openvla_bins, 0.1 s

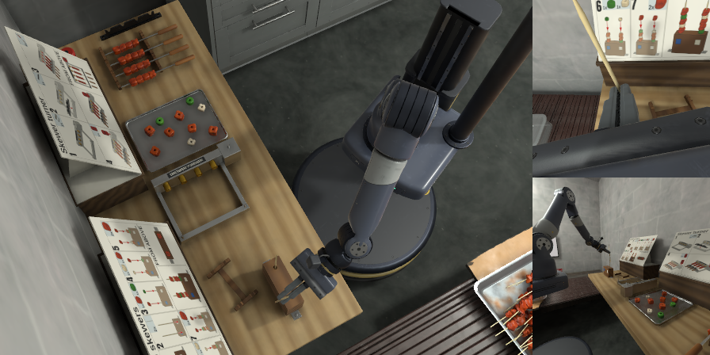R 43 287 1390, -72 64 25, -63 -76 12, 2. Base. Camera 1621, 2 -39 -92

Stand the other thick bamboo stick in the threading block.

134 127 128 121 135 138 0 128 128 128
